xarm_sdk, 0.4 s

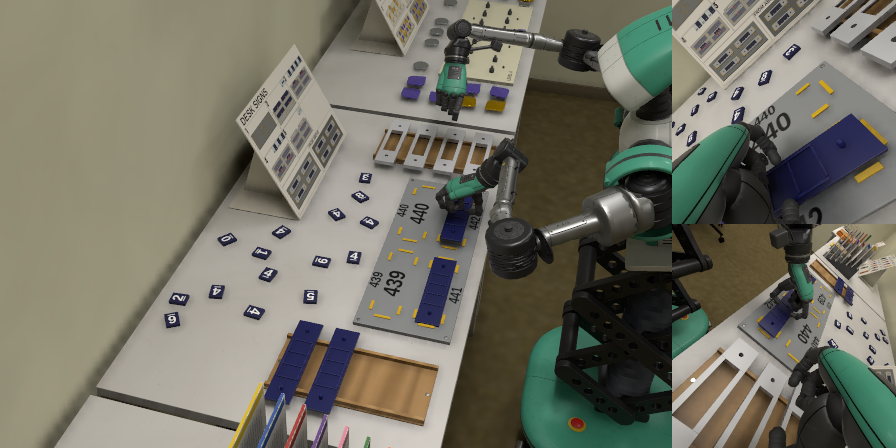R 545 -252 909, -2 -1 -100, -11 99 -1, 30, tips 16 16 107, 16 77 107, 6 44 74, -10 40 66, -21 39 60. L 471 38 805, 0 1 -100, -100 -1 0, 25, tips 17 -19 107, 17 -74 108, 6 -45 63, -11 -43 57, -22 -42 51. Base. Camera 275 1651 2023, 24 -75 -62, -95 -30 0
right.set_servo_cartesian([544.5, -252.1, 908.6, -179.4, -1.0, -173.7])
right.set_gripper_position(263)
right.move_thumb(15.8, 15.9, 106.9)
right.move_index(16.0, 77.4, 107.2)
right.move_middle(6.1, 43.8, 74.3)
right.move_ring(-9.7, 40.0, 66.1)
right.move_little(-20.8, 39.1, 59.5)
left.set_servo_cartesian([471.2, 37.7, 804.7, 179.9, 0.7, -89.7])
left.set_gripper_position(223)
left.move_thumb(16.9, -19.2, 106.9)
left.move_index(16.7, -73.8, 107.9)
left.move_middle(6.2, -44.9, 63.2)
left.move_ring(-10.5, -43.1, 56.6)
left.move_little(-22.2, -41.5, 51.5)
base.move(0.0, 0.0, 0.0)

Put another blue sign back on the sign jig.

right.set_servo_cartesian([544.6, -252.3, 908.4, -179.4, -1.0, -173.7])
right.set_gripper_position(262)
right.move_thumb(15.7, 15.6, 106.7)
right.move_index(15.8, 77.5, 107.2)
right.move_middle(6.1, 43.9, 74.3)
right.move_little(-20.5, 39.2, 59.7)
left.set_servo_cartesian([471.6, 38.6, 799.0, 180.9, -1.5, -89.7])
left.set_gripper_position(86)
left.move_thumb(17.4, -30.2, 103.9)
left.move_index(18.3, -62.9, 104.1)
left.move_middle(6.2, -45.0, 63.4)
left.move_ring(-10.7, -43.3, 56.4)
left.move_little(-21.7, -41.5, 51.8)
